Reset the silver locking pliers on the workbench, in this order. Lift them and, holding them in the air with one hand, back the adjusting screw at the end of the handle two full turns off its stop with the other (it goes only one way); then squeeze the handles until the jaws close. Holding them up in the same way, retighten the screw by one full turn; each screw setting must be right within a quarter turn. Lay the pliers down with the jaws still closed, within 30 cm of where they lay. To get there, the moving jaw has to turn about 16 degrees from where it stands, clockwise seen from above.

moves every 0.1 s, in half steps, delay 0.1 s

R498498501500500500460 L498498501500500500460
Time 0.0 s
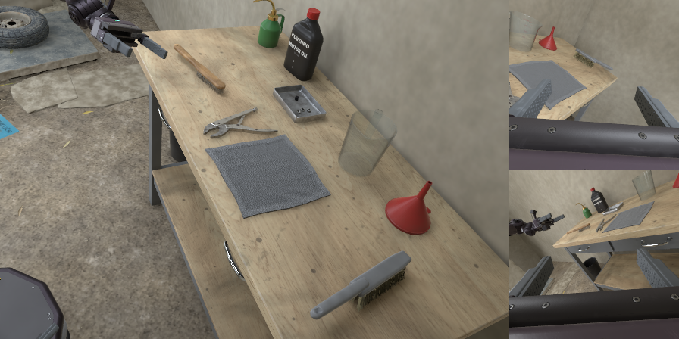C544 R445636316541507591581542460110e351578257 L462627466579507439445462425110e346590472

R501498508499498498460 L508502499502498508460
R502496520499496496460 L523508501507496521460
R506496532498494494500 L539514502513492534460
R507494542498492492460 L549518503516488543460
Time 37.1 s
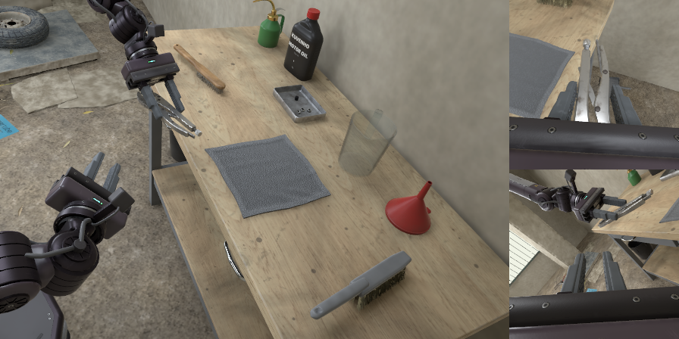C544 R459630378500510599578562493022e396573282 L478641429549555432420498441044e407539497

L440472444499550496500
L443474447499548496500
L449478453499544496500
L454480460497538499500
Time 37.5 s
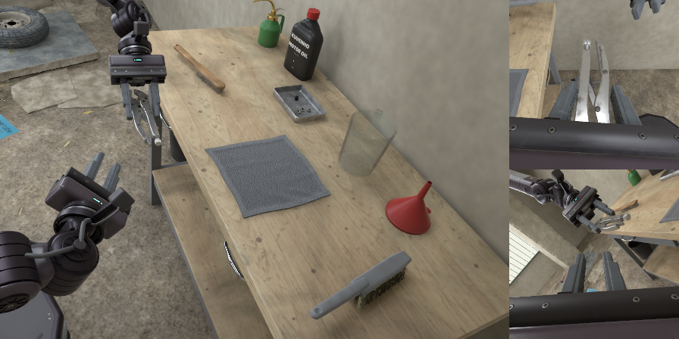C544 R459630378500510599578562493022e396573282 L466637418522554419403500474044e407537496

L460482467497532499500
L466484471499526498500
L472486478499522498500
L477488482499518498500
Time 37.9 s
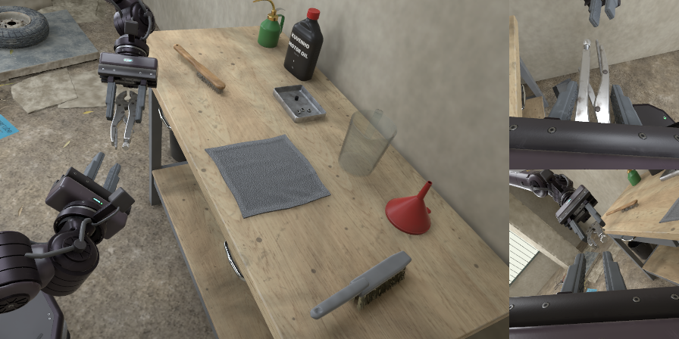C544 R459630378500510599578562493022e396573282 L458634411503554416400500496044e407538496

L486492490
L494494496500502500500
hold
hold
hold
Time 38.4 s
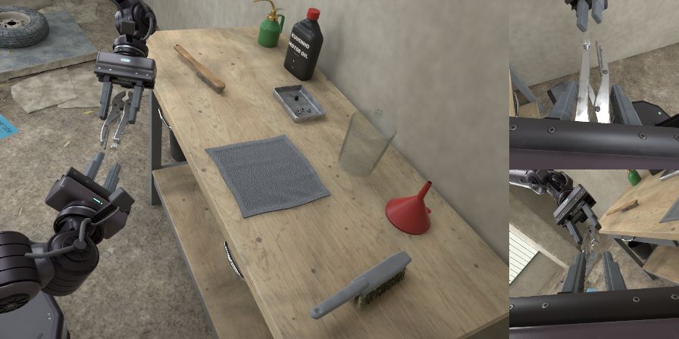C544 R459630378500510599578562493022e396573282 L456633409498553415400501503044e408539496

hold
L496498499
hold
L497498499
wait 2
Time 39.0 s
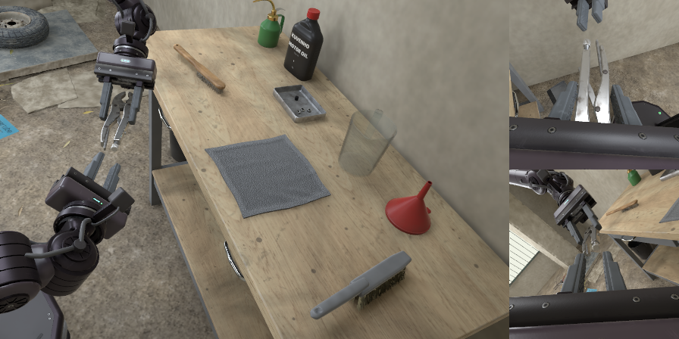C544 R459630378500510599578562493022e396573282 L456633409498553415400501503044e408539496

hold
R499498517 L496496499
R502500533
R502500539
R501500535
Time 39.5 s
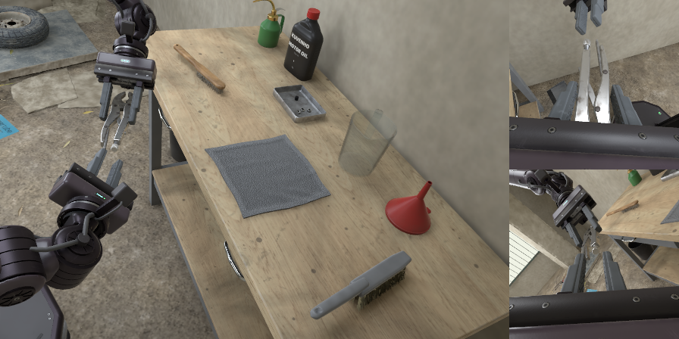C544 R460630381500510599578562494022e397574284 L456633409498553415400501503044e408539496

R499500530
R497500522
R495500518
R496500514
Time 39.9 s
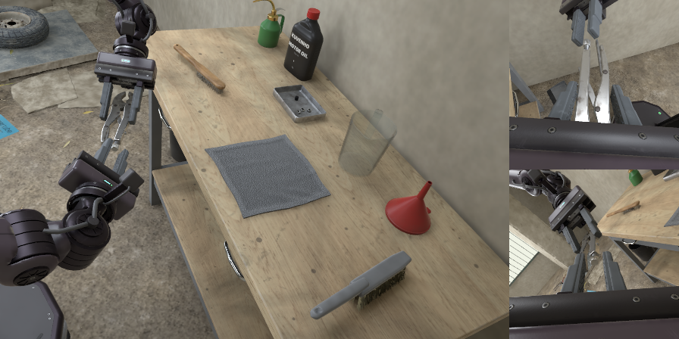C544 R461631388500510599578562494022e399575288 L456633409498553415400500502044e408539496

R496498508
hold
hold
R497498499
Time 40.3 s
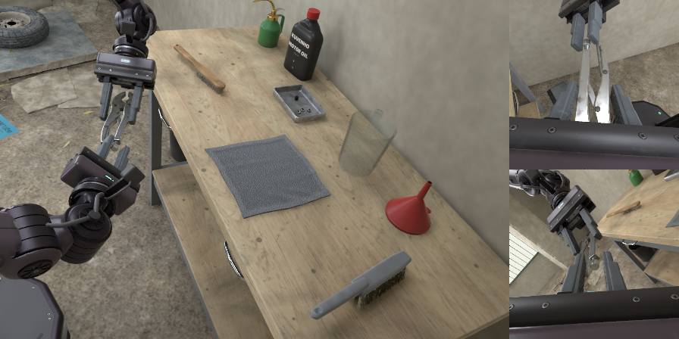C544 R461631391500510599578562493022e399576290 L456633409498553415400501503044e408539496

hold
R496498499500500500478
hold
hold
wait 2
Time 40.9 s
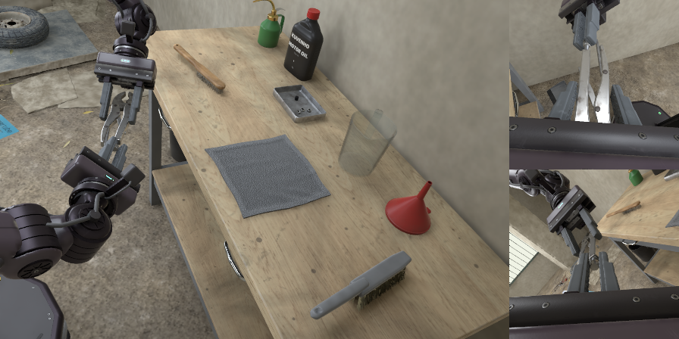C544 R461631391500510599578562493011e399576290 L456633409498553415400501503044e408539496

hold
R497498499500500506500
R497500499501504542500
R499500498500508578500
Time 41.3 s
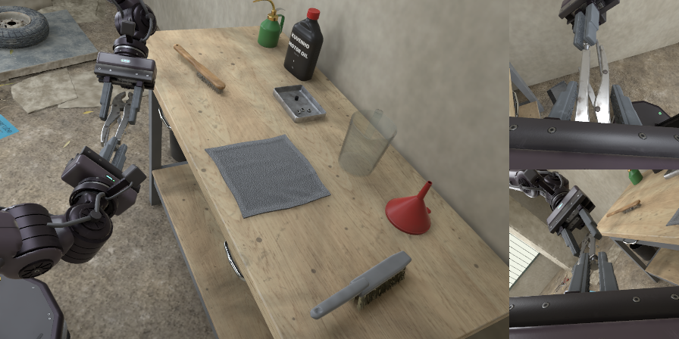C544 R461631391500510599574567493010e399576290 L456633409498553415400500502044e408539496

R499502496501510594500
R499502496500510597500
R497502497500510599500
R497502499500510597500
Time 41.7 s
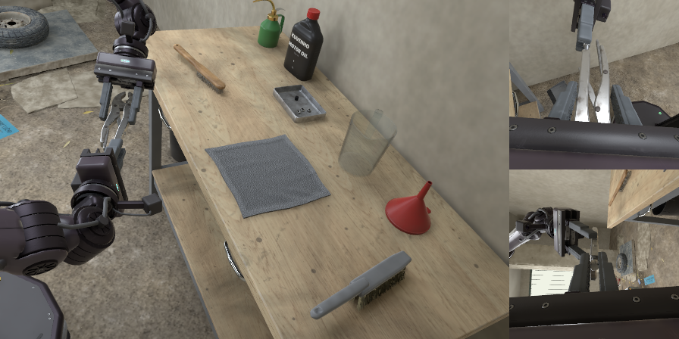C544 R461632390500510599512599490010e398579290 L456633409498553415400501502044e408539496

R496502499500510597500
R495502497500512597500
R493502498502512598500
R493502498502510590500
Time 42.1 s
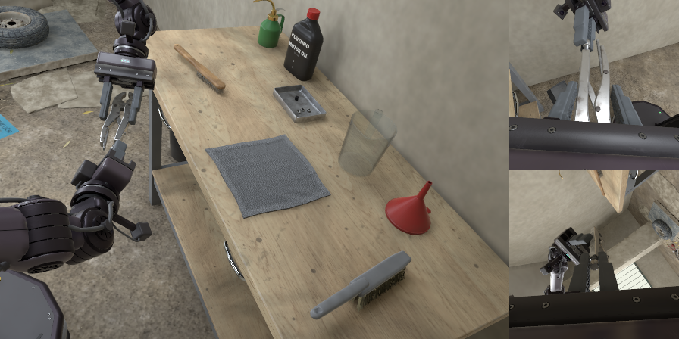C544 R461633390500511599441580492010e396583292 L456633409498553415400501503044e408539496

R495498497501506556500
hold
hold
hold
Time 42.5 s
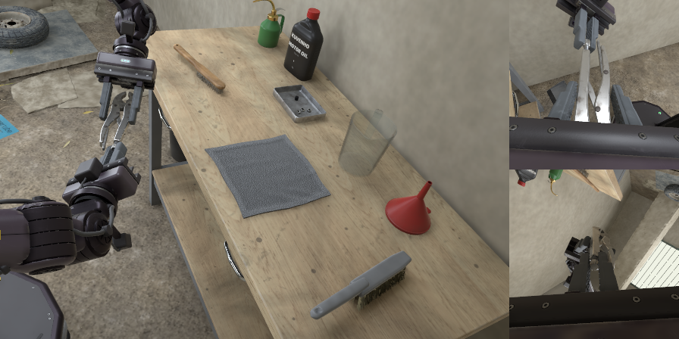C544 R461633390500510599417555495010e394586293 L456633409498553415400501503044e408539496

hold
hold
R497498499500500500500
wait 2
R497498497500500500510
R497498497500500500509
hold
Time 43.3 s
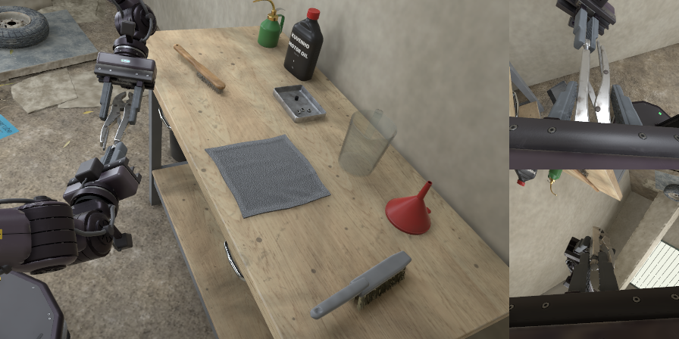C544 R461633390500510599417555494010e395585294 L456633409498553415400501502044e408539496

hold
hold
hold
R496496499499500492500
